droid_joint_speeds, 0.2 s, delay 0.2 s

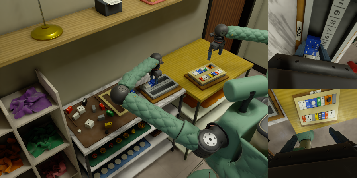R joints 149 66 -120 124 -58 99 -126, 539 -348 1105, 0 0 -100, 0 -100 0, 110. L joints 109 30 -103 102 -75 85 -22, 755 39 904, 0 3 -100, -100 0 0, 44. Torso joints 468. Base. Camera -345 1020 2130, 61 -44 -67, -58 -81 0

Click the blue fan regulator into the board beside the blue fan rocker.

[-0.01, -0.01, 0.00, -0.01, 0.00, 0.00, -0.01, 0.00, -0.06, -0.01, -0.03, -0.01, -0.05, -0.04, 0.00, 0.69, -0.002, 0.000, 0.000, 0.00]
